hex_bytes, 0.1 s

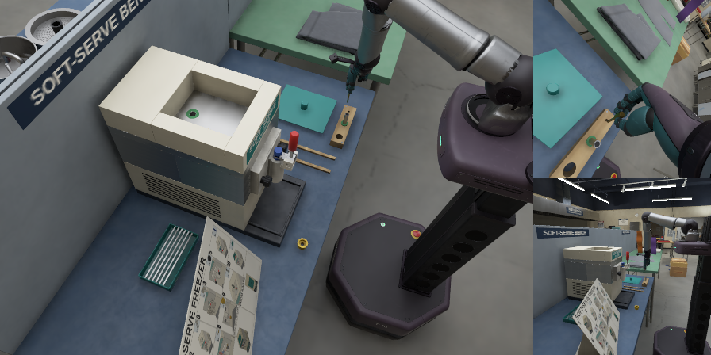R 354 1033 1085, 0 99 -13, 17 12 98, 5, tips 14 36 124, 24 56 126, 6 57 125, -10 42 56, -22 41 51. Base. Camera 1188, 3 83 55, 100 -4 0

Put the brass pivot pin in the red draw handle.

85B70C7BC8F2806820FFF80F81C7FD8017F37FB800800800800800800800800800800800800
